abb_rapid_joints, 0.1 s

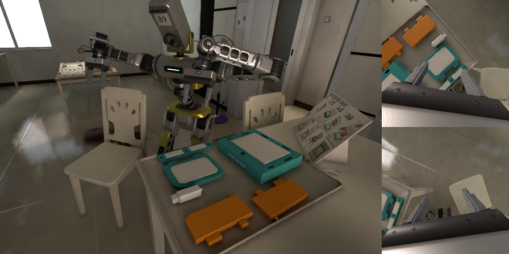R joints 127 71 -100 125 97 -90 -127, 395 -277 1078, 38 0 -93, 1 -100 0, 80. L joints 118 71 -90 125 95 -94 -125, 391 273 1079, 38 0 -93, 0 -100 0, 80. Torso joints 375. Base. Camera 1023 584 1335, -79 -41 -46, -47 88 2
T_ROB_R: MoveAbsJ [127.4,70.8,-100.3,124.6,96.6,-90.5,-127.2], vmax, fine, tool0;
T_ROB_R: g_MoveTo 79.7;
T_ROB_L: MoveAbsJ [118.3,70.7,-89.6,125.4,95.3,-94.0,-125.1], vmax, fine, tool0;
T_ROB_L: g_MoveTo 79.9;
Set_torso [374.9];
Set_base [0.0,0.0,0.0];

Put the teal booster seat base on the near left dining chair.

T_ROB_R: MoveAbsJ [127.3,70.5,-100.3,124.5,96.5,-90.4,-127.1], vmax, fine, tool0;
T_ROB_L: MoveAbsJ [118.3,70.8,-89.6,125.5,95.3,-93.9,-125.0], vmax, fine, tool0;
Set_base [0.5,0.0,2.7];
